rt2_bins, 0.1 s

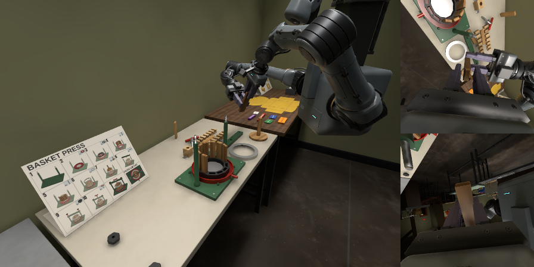R 376 -73 358, -37 81 -46, -91 -42 0, 29. L 361 -39 419, 19 -42 -89, 37 -81 46, 30. Base. Camera 516 904 664, 7 -90 -44, -100 -7 -2

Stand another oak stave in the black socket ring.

0 128 128 128 128 128 128 255 128 129 128 128 128 128 255 128 128 128
